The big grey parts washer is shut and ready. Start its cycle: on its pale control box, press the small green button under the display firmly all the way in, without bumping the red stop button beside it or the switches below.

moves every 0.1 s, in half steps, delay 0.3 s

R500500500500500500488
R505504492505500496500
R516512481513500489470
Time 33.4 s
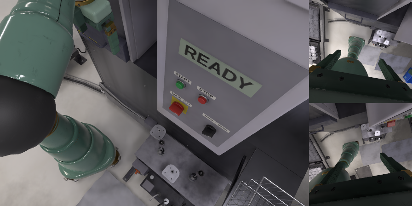C566 R462605340500600501577500437110e459551268 L412593395501600500578499437110e347547426

R521516475516500485500
R522516473518500485500 L499498496
R522514474516500485500e497568452
R522514479516500485481e485550454
R521514481514500486500e474530454
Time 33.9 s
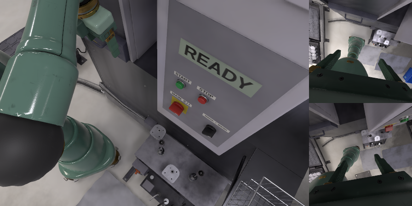C566 R466607337508599510577500437078e459559261 L412593395501600500578499437110e347547426

R519514482514500486500e463510452
R519514478516500485500e447492451
R524516474518502485481e435482446
R533522468523502481500
R540524466528500477481
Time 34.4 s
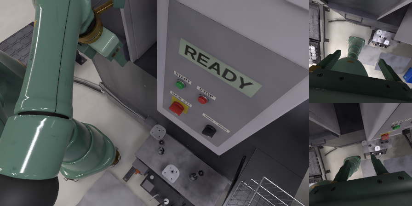C566 R471611332520595525578500438059e455571248 L412593395501600500578499437110e347547426

R540524466529500476500
R541524467529500476479
R546524470529500476500
R547524472529500474500
R548526473529500474500e458522479
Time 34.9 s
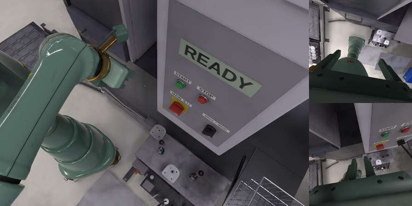C566 R481617324536581546578501437007e434570233 L412593395501600500578499437110e347547426

R551524477529500474500e474512488
R552522478529502474500e493510498
R555524481529502474500e502528495
R555524488529500476500e514558497
R551522494526500477500e514578497
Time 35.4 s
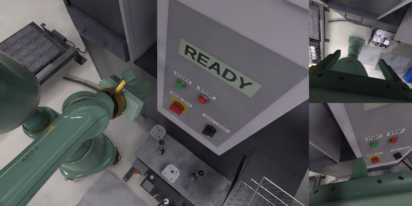C566 R494624317552555566578501438000e422575226 L412593395501600500578499437110e347547426

R542518499521500481500
R529510502513500489500
hold
hold
hold
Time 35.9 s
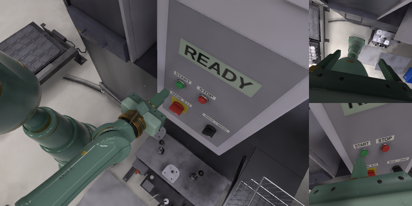C566 R507630316559528576579500438000e425590226 L412593395501600500578499437110e347547426

hold
R502500499
R505504502
R507506506
R507504508
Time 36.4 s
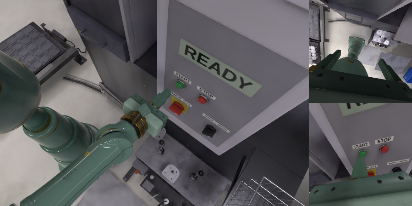C566 R507630316560526576579500438000e425592226 L412593395501600500578499437110e347547426

R507504506
R507506506
R507506506
R507506506
R507506506
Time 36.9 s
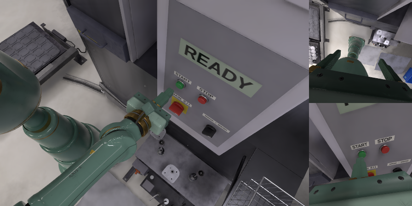C566 R509631318560527576579500438000e427594227 L412593395501600500578499437110e347547426

R507504506
R507504506
R507506506
R506506504
R506504504502500499500
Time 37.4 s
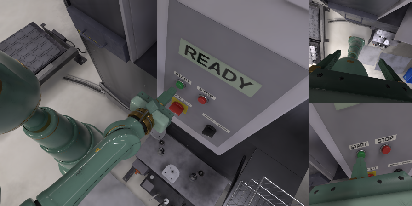C566 R511633319560526576579500438000e429597228 L412593395501600500578499437110e347547426

R507504506
R507506506
R506504504
R506502504
R504500505
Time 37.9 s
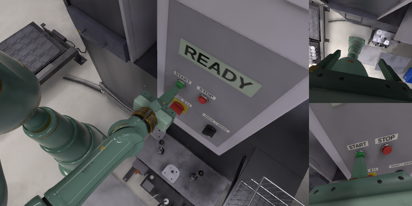C566 R513634321560526576579500438000e431599229 L412593395501600500578499437110e347547426

R502500506
R502500506
R504500505
R504498505
R504498505
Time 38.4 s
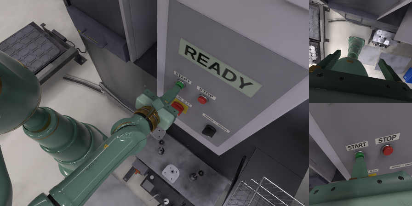C566 R515635322560526576579500438000e433601230 L412593395501600500578499437110e347547426

R505498507
R505500507
R505500509
R508500510
R501500502
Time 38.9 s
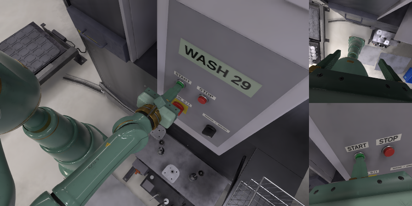C566 R516635323560526576579500438000e434602231 L412593395501600500578499437110e347547426

hold
hold
hold
R501500504
hold
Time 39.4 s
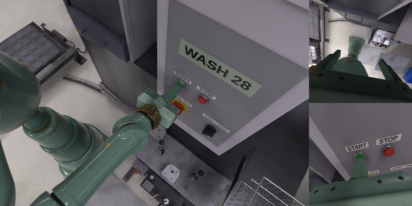C566 R516635323560526576579500438000e434602231 L412593395501600500578499438110e347547426

R497498497
R481490477
R462482457500500500540
R446476437500500500540
R442474430499500498540
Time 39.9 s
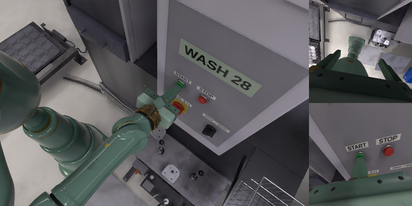C566 R515635322560526576579500438000e434602230 L412593395501600500578499437110e347547426

R449476438499500498540e435436482
R462482457500500500540
R481490477500500500529
hold
R500500500
